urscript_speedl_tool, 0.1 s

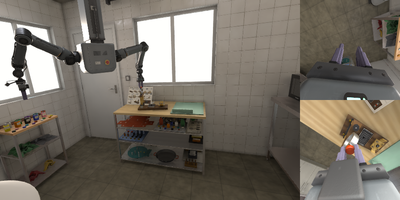R -147 339 2061, 0 100 0, 85 0 53, 28. L -1093 240 1273, 0 100 0, -66 0 75, 40. Base. Camera 655, -2 25 97, 100 7 0

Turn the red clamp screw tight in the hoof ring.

speedl(in_tool([0.000, 0.000, 0.000, 0.01, 0.01, 0.33]), a=5) # right
rq_move(195) # right
speedl(in_tool([0.000, 0.000, 0.000, 0.00, 0.00, 0.00]), a=5) # left
rq_move(146) # left
set_base([0.000, 0.000, 0.00])
